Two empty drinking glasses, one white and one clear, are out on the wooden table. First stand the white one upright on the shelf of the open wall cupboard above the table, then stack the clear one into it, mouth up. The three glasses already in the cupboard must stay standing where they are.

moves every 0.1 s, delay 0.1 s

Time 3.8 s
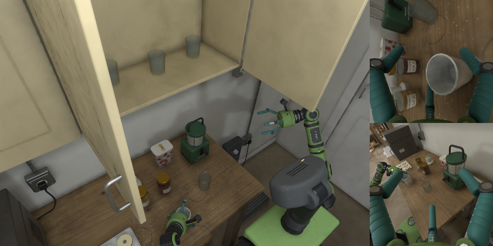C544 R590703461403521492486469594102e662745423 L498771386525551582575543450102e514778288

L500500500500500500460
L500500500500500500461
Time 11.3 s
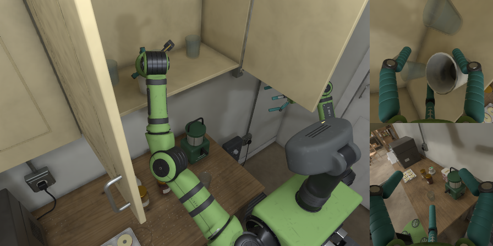C544 R590666461403521492486469594102e662708423 L463616445471551581590543505082e487642356

L501506500
L501506500
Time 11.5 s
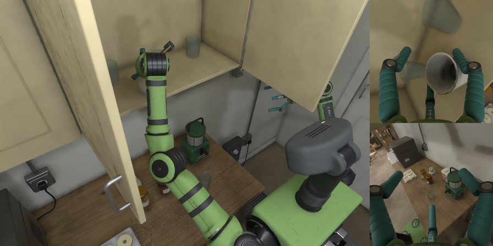C544 R590666461403521492486469594102e662708423 L463617445471551581590543505082e486643356

L500499500
L500500501
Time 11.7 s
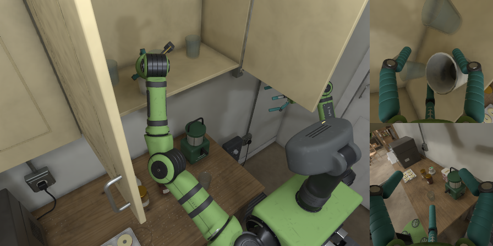C544 R590666460403521492486469594102e662708423 L463617445471550581590543505082e486643356

hold
hold
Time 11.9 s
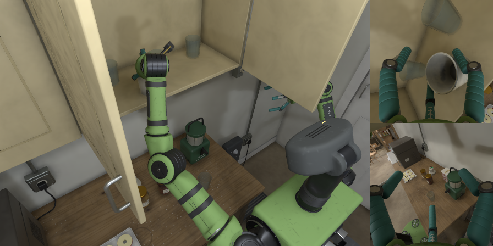C544 R590666461403521492486469594102e662708423 L462617445471551581590543505082e487642356

hold
hold
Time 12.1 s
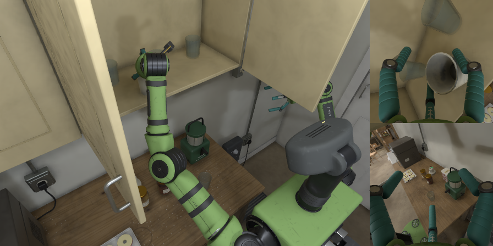C544 R590666460403521492486469594102e662708423 L463617445471551581590543505082e487642356

L500500500500500500520
hold
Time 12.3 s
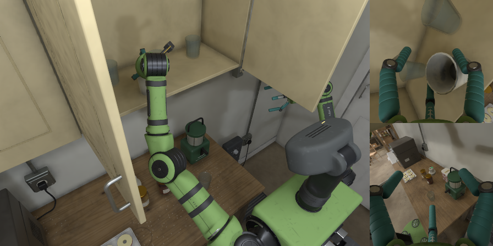C544 R590666460403521492486469594102e662708423 L463617445471551581590543505084e487642356

hold
hold
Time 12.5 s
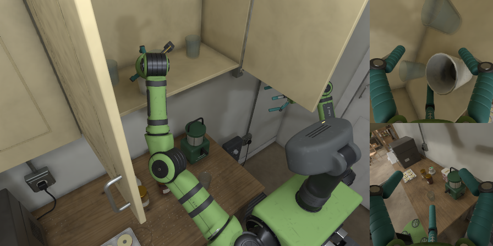C544 R590666461403521492486469594102e662708423 L463617445471551581590543505102e487642356

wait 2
L505499492
L512500483
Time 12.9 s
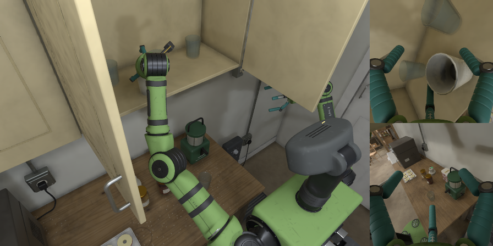C544 R590666460403521492486469594102e662708423 L463617445471551581590543505102e487642356

L523502472500502500500
L534506464500504500500
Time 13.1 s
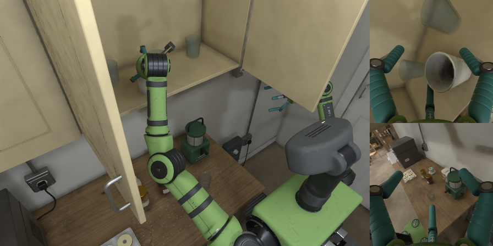C544 R590666461403521492486469594102e662708423 L465617442471551581590543505102e484645354

L544512459501506500500
L551521459501507500500
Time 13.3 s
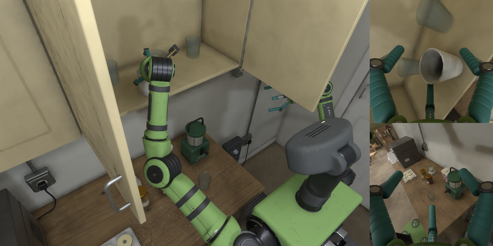C544 R590666461403521492486469594102e662708423 L470617437473551582590543503102e480648352

L554532465502509501500
L553543472502510500500e480539486
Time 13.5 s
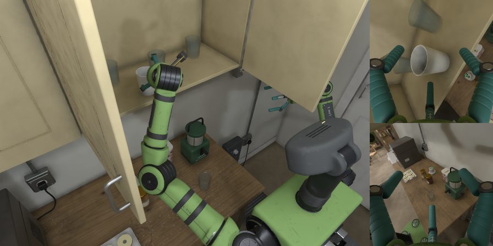C544 R590666460403521492486469594102e662708423 L475619432475550583590543501102e478651351

L548554481502511500500e481545485
L542562488501512500500e483550484
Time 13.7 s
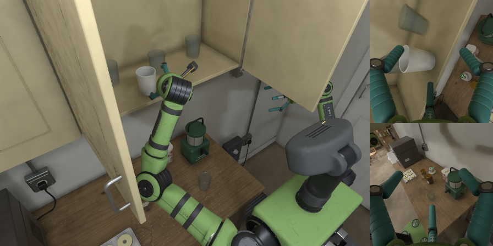C544 R590666460403521492486469594102e662708423 L486626426480548585590544497102e474660348

Re500500500 L535569494501512500500e488555486
L529572499501512500500
